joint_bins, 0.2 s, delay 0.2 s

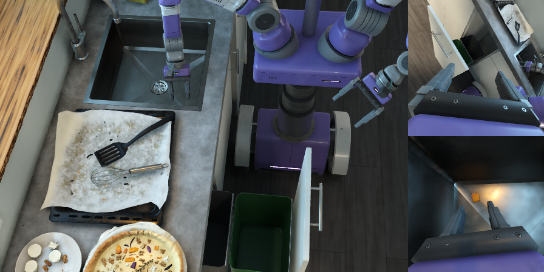R joints 74 29 -7 128 85 28 8, 196 -466 629, 47 8 -88, 15 -99 -1, 51. L joints -2 3 -10 131 45 38 98, 389 113 898, 33 -66 -68, -65 -68 35, 94. Torso joints 257. Camera 1238 -130 2164, -49 -12 -86, -13 99 -7

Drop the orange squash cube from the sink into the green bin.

128 129 128 128 129 128 127 139 128 128 128 128 128 128 128 255 128
